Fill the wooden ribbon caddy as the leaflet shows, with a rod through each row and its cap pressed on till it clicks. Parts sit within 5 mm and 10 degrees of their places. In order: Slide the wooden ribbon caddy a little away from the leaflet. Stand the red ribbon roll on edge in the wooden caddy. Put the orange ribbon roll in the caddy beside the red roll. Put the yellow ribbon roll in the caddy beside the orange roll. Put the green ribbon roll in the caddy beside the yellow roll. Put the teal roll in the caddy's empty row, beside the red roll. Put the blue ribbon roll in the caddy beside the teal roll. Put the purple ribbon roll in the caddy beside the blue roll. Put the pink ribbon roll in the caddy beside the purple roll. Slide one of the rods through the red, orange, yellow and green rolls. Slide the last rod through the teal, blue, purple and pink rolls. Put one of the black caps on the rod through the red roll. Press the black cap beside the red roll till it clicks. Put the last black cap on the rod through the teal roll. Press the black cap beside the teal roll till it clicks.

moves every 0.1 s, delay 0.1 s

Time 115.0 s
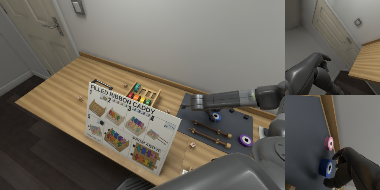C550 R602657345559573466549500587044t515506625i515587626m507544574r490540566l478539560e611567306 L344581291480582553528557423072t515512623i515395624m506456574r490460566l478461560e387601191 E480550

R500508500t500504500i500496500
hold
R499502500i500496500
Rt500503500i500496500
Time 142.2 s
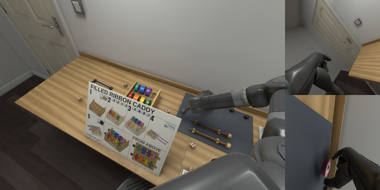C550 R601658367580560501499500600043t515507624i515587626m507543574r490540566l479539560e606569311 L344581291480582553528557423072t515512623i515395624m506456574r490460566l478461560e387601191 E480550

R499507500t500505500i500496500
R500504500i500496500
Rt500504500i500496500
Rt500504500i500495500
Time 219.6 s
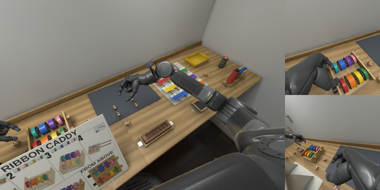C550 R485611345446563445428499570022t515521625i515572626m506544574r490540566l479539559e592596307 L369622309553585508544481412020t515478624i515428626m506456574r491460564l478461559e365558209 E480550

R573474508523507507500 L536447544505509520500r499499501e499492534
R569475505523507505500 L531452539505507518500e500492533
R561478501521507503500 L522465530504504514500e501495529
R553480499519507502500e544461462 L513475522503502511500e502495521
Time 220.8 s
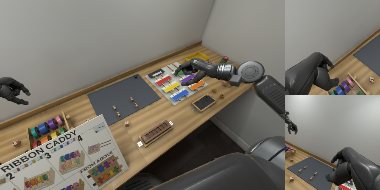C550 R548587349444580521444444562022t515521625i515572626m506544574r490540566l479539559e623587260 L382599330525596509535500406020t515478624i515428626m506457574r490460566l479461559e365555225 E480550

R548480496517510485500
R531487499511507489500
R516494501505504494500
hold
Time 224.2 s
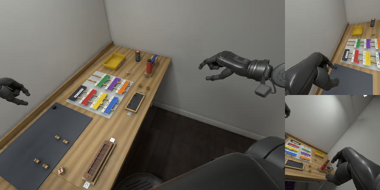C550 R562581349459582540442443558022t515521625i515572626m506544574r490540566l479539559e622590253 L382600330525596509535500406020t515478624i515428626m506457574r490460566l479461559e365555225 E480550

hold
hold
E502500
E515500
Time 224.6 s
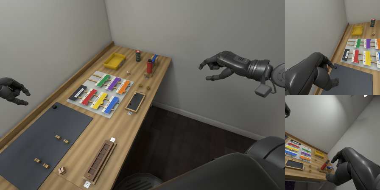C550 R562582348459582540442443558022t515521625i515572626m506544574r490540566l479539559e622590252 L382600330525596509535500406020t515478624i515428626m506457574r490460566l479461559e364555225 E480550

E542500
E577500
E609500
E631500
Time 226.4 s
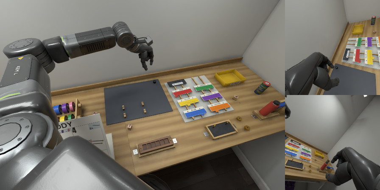C550 R632581254507582557510443581022t515521625i515572626m506544574r490540566l479539559e593590148 L509606389513599495444503417020t515478624i515429626m506457574r490460566l479461559e418557336 E532550

L523549533525512525500
L523550534526513526500
L522549534526513526500e551517511
L521550534526514526500
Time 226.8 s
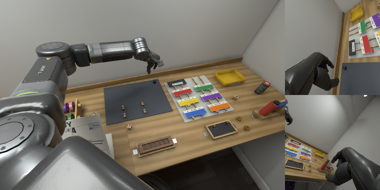C550 R632582254507582557510443581022t515521625i515572626m506544574r490540566l479539559e592590147 L515625403482595526430506429020t515478624i515429626m506457574r490460566l479461559e436564342 E532550

L519552532527514526500
L517553529526514525500
L512547520522512521500
L507538511517509515500
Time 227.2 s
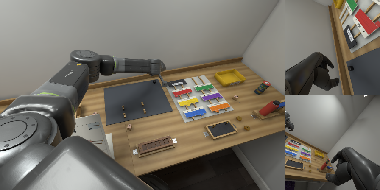C550 R632582254507582557510443581022t515521625i515572626m506544574r490540566l479539559e592590147 L520641414463575554419502442020t515478624i515429626m506457574r490460566l479461559e455574342 E532550

L503523504510505508500
L500510501
hold
L498500500500500500500
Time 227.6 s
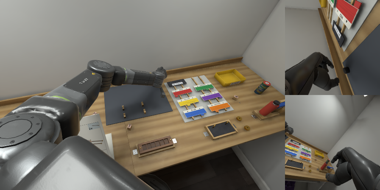C550 R632582254507582557510443581022t515521625i515572626m506544574r490540566l479539559e592590148 L522648416460564565415500447020t515478624i515429626m506457574r490460566l479461559e459579340 E532550

hold
L498504500
L498512500
L498520500
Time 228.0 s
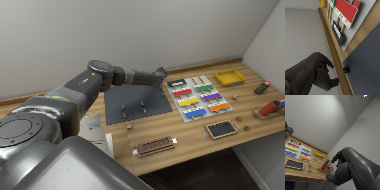C550 R632582254507582557510443581022t515521625i515572626m506544574r490540566l479539559e592590148 L521650416460564565415500447020t515478624i515429626m506457574r490460566l479461559e460580339 E532550

L498523501e511511495
L499520500
L499515500
L499509500t500495500i500506500
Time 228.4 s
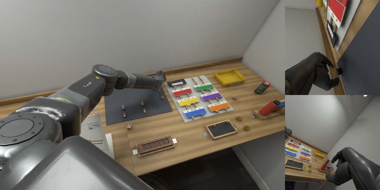C550 R632581254507582557510443581022t515521625i515572626m506544574r490540566l479539559e592590148 L521657416459564565415500447020t515478624i515429626m506457574r490460566l479461559e463583338 E532550

L499505500
L499503501t499495500i500506500
Lt499495500i500507500
Lt500496500i501506500
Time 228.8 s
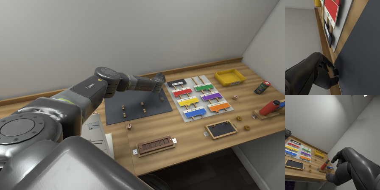C550 R632581254507582557510443581022t515521625i515572626m506544574r490540566l479539559e592590148 L521659416460564565415500447012t515473624i515434626m506457574r490460566l479461559e464585337 E532550

Lt500496500i501507500
Lt501497499i501505498
Lt501490497i501510496m500500498r500500498l500499498
L499500500t502484495i502515494m500500497r500500497l501500497
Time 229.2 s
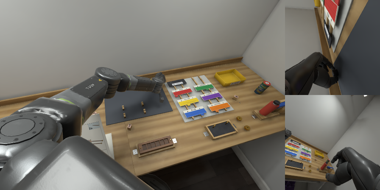C550 R632581254507582557510443581022t515521625i515572626m506544574r490540566l479539559e592590148 L521659416460564565415500447009t515472625i516439626m506456574r490460566l479461559e464585337 E532550

Lt501483495l501499497
Li502515495m500500497r500500497l501499497
L498499500m500500497r500500497
Lt502484495m500500497l500500498
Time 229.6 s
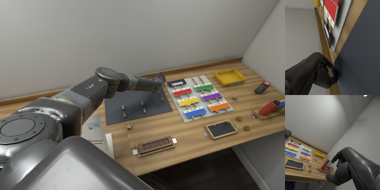C550 R632581254507582557510443581022t515521625i515572626m506544574r490540566l479539559e592590148 L521660416460564565415500447007t515470624i515439625m506456570r490460562l479460556e464585337 E532550

Lm500500497r500499497l500500498
hold
Lm500500497r500499497l500499498
hold
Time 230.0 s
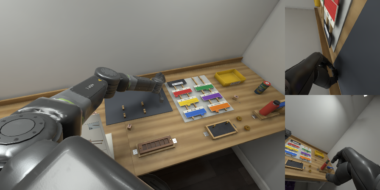C550 R632581254507582557510443581022t515521625i515572626m506544574r490540566l479539559e592590148 L521660416460564565415500447007t515470624i515439625m506456566r490459558l478459553e464585337 E532550

L499497500m500500497r500499498l500499498
L499488500
L499475499499499498500
L499459494493495493500m500499498r500499499
L500447486487491487500e471467514
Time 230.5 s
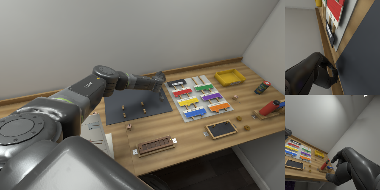C550 R632581254507582557510443581022t515521625i515572626m506544574r490540566l479539559e592590147 L521654416460565564415501447007t515470624i515439625m506456564r490458556l478459551e459580339 E532550

L501441476482487482500e467464512
L501442468480486479500e465468508
L501444462478485478500e465473504
L500446461478485478500e468477502
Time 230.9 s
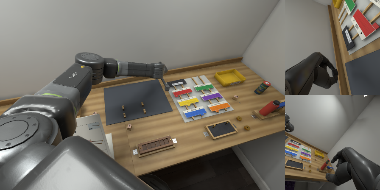C550 R632582254507582557510443581022t515521625i515572626m506544574r490540566l479539559e592590148 L522634406469585542426506433008t515470624i515439625m506455562r490457556l478459551e446569343 E532550

L500447461478486479500e471479500
L500450464480488481500
L500457470483491485500
L500468478488493490500
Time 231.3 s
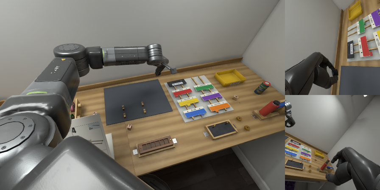C550 R632582254507582557510443581022t515521625i515572626m506544574r490540566l479539559e592590148 L523614389491599512441504420008t515470624i515439625m506455562r490457556l478459551e437562342 E532550

L500482488493496494500
L500492495
L500499499
hold
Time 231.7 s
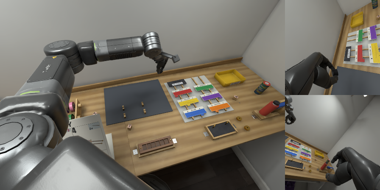C550 R632582254507582557510443581022t515521625i515572626m506544574r490540566l479539559e592590148 L523609386496600506444503417008t515470624i515439625m506455562r490457556l478459551e435561342 E532550

hold
hold
B500500501
B498503507
B496508519
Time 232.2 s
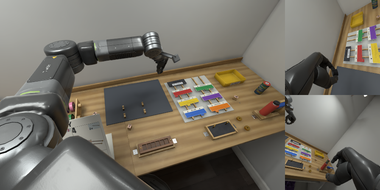C550 R632582254507582557510443581022t515521625i515572626m506544574r490540566l479539559e592590148 L523609386496600506444502417008t515470624i515439625m506455562r490457556l478459551e435561342 E532550

B492513534
B489517548
B486522560
B484526569
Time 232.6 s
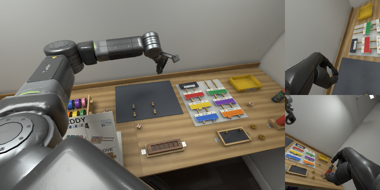C550 R631582254507582557510443581022t515521625i515572626m506544574r490540566l479539559e592590147 L523609386496600506444502417008t515470624i515439625m506455562r490457556l478459551e434561342 E532550

B482527575
B481528579
B481528578
B482528576
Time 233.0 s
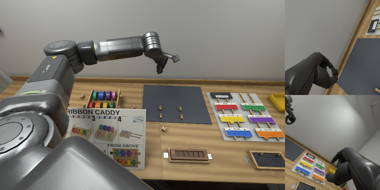C550 R632582254507582557510443582022t515521625i515572626m506544574r490540566l479539559e592590145 L523609386496600506444502417008t515470624i515439625m506455562r490457556l478459551e440561344 E532550

B483525570
B485523563
B488519552
B491515540
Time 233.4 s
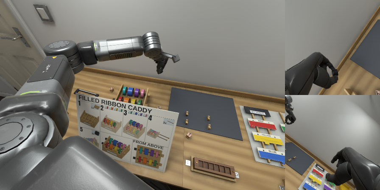C550 R632581254507582557510443582022t515521625i515572626m506544574r490540566l479539559e593590146 L524609386496600506444503417008t515470624i515439625m506455562r490457556l478459551e438561343 E532550

B495509525
L502500500500500501500
hold
L503500500
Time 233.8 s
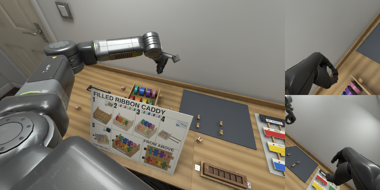C550 R632582254507582557510443581022t515521625i515572626m506544574r490540566l479539559e593590148 L523609386496600506444502417008t515470624i515439625m506455562r490457556l478459551e435561342 E532550

hold
hold
hold
R491503511499501505500 L485508502496499498500
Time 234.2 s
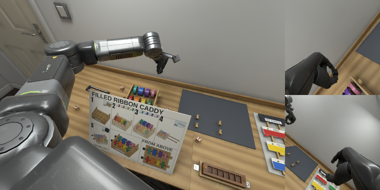C550 R632582254507582557510443581022t515521625i515572626m506544574r490540566l479539559e592590148 L523609386495600506444502417008t515470624i515439625m506455562r490457556l478459551e435561342 E532550

R485510523499502510500 L471517503492498495500
R476517539498502516500 L451527506487495490500
R470520550498502518500 L438531507483492486500
R465520556497501519500 L428534510481489483500
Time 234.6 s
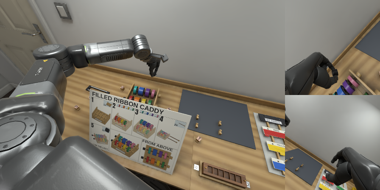C550 R622588268491583555523448583022t515521625i515572626m506544574r490540566l479539559e599585150 L506620387509599488450494414008t515470624i515439625m506455562r490457556l478459551e422563337 E532550

R465520556497501518500 L425536511480486482500
R470518548498501515500 L429536513482485481500
R475516540499500512500 L434537513483485482500
R479514533499500510500 L443539513485486483500
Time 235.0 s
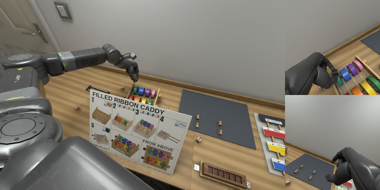C550 R611595285476582552532456584022t515521625i515572626m506544574r490540566l479539559e615574160 L481633391535589471464484408008t515470624i515439625m506455562r490457556l478459551e406565327 E532550

R480513531499500509500 L452540511486487484500
R476515535499500510500 L466541507487489485500e502519496
R467520544499500512500 L485540501489491487500
R460524551498499513500 L501532498493495490500
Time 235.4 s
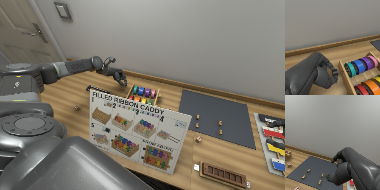C550 R602600297466579551537462585022t515521625i515572626m506544574r490540566l479539559e617588175 L470646393553577464472476407008t515470624i515439625m506455562r490457556l478459551e405571325 E532550

R456526554498498513500 L506518498496497495500
R456527553498498512500 L503506499
R456528550498498510500
R455530548497498509500
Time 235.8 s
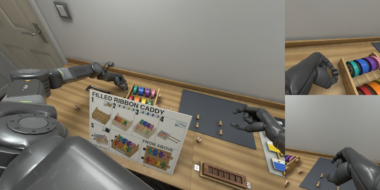C550 R583612319451574547540471587022t515521625i515572626m506544574r490540566l479539559e608607198 L472651392557573463473474407008t515470624i515439625m506455562r490457556l478459551e407575324 E532550

R455531547497497509500
R455532546497497508500
R456532546497497507500
R456533546496497506500
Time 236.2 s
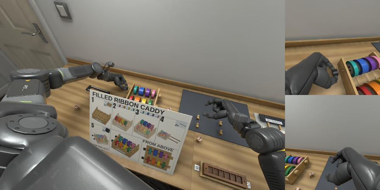C550 R565624337442570541539480590022t515521625i515572626m506544574r490540566l479539559e596616217 L472651392557573463473474407008t515470624i515439625m506455562r490457556l478459551e407575324 E532550

R457534545496497506500
R457535545495497505500
R456536545495497505500
R456535544494496504500 Lt503484495
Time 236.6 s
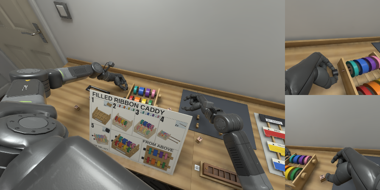C550 R550635352436569534536487593022t515521625i515572626m506544574r490540566l479539559e584617235 L472651392557573463473474407008t515470624i515439625m506455562r490457556l478459551e407575324 E532550

R456536541493495503500
R458532536492495501500e470479550
R464525527493496500500e479476543
R475516517494498499500e488478531
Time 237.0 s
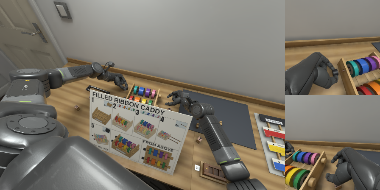C550 R532649366432570521528498596022t515521625i515572626m506544574r490540566l479539559e573611253 L472651392557573463473474407008t516470624i515439625m506455562r490457556l478459551e408575324 E532550

R489508507
R498502501499500500500
hold
hold
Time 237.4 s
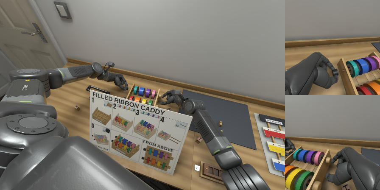C550 R530650367432571520528500596022t515521625i515572626m506544574r490540566l479539559e572608257 L472651392557573463473474407008t516470624i515439625m506455562r490457556l478459551e408575324 E532550

hold
hold
L501498499
R502498498 L502497498
hold
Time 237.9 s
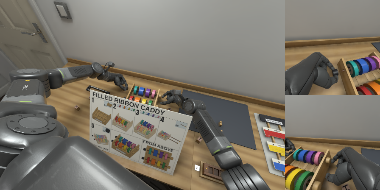C550 R530650367432571520528500596022t515521625i515572626m506544574r490540566l479539559e572608257 L472651392557573463473474407008t516470624i515439625m506455562r490457556l478459551e408575324 E532550

hold
hold
R497499499 L502498499501502500500t501485495
R495500500e499497504 L504498498501504501500
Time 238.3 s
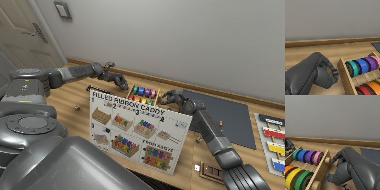C550 R530650367432571520528500596022t515521625i515572626m506544574r490540566l479539559e572608257 L473651392557573463472474407008t516470624i515439625m506455562r490457556l478459551e408575324 E532550

Re500497504 L508498497
R499499500 L510498496
L512498495
L512498495
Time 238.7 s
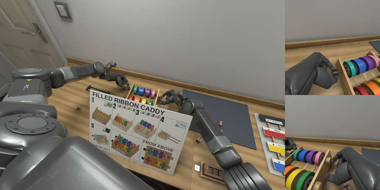C550 R529650367432571520528500596022t515521625i515572626m506544574r490540566l479539559e572607258 L476650391555574461470474408008t516470624i515439625m506455562r490457556l478459551e409575325 E532550

L508498496
hold
hold
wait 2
Lt500488497i502511497
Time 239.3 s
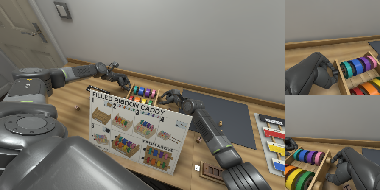C550 R529650367432571520528500596022t515521625i515572626m506544574r490540566l479539559e572607258 L478650390555574462470474408008t516470624i515439625m506455562r490457556l478459551e409575325 E532550

Lt500496499i501504499
Lt500501500i500499500
Ri500501500 Lt501501500
Ri500501499 Lt501502500i500499500
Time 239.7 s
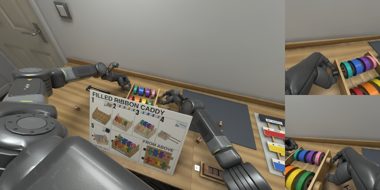C550 R529650367432571520528500596022t515521625i515572626m506544574r490540566l479539559e572607258 L478650390555574462470474408010t515472624i515437626m506455562r490457556l478459551e409575325 E532550

Lt501502500i500498500
Lt500506500i499493500m500500502r500501501l500501501
Lr500503503l501502503
Ri500500501 Lt500503500m500501507r500502506l501502505
